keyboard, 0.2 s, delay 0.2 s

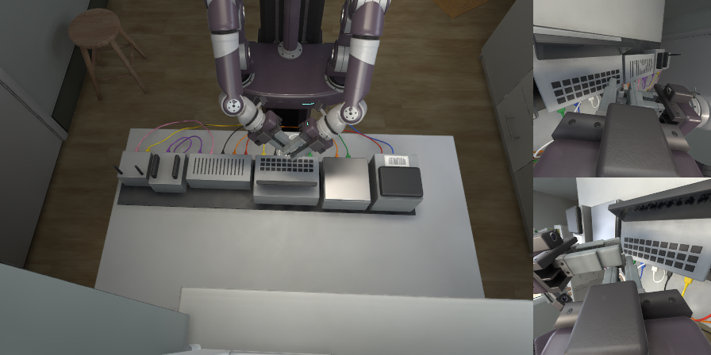R 44 966 535, 70 66 -26, -71 67 -20, 15. L 52 955 507, -72 66 -21, -69 -67 26, 22. Base. Camera 1139, -2 91 41, 100 2 0

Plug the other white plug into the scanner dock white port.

R> x15 L> d17 r17 w2 k2
